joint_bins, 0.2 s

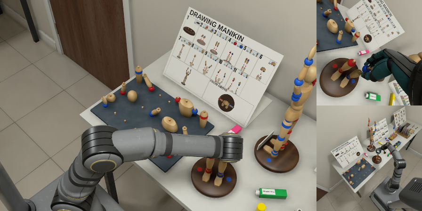R joints 52 17 17 94 33 55 -76, 474 -197 952, 0 1 -100, 92 40 0, 17, tips 13 23 104, 20 53 106, 5 53 105. Torso joints 452. Base. Camera -96 -493 1885, 46 47 -76, 71 -70 -1

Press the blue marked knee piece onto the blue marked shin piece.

127 129 127 127 126 128 131 8 128 128 128 128 128 128 128 128 128 128 128 128 128
